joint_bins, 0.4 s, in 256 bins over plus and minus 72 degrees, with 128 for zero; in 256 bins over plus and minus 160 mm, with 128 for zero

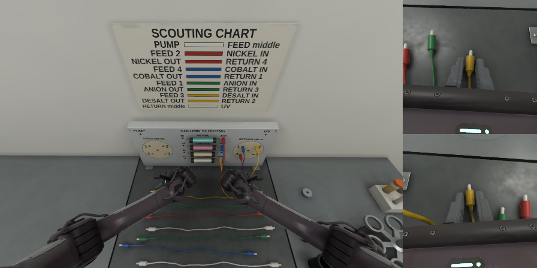R joints 23 24 -62 74 14 -95 117, 466 -247 20, 11 -66 -74, -98 -17 0, 19. L joints 27 15 -66 66 21 -99 116, 469 198 21, 6 67 -74, 100 -9 0, 19. Torso joints 870. Base. Head 0 48. Camera 135 -1 779, 67 0 -75, 0 -100 0

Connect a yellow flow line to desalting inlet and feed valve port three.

128 127 128 126 128 129 128 45 128 127 128 126 128 129 128 45 128 128 128 128 128 128
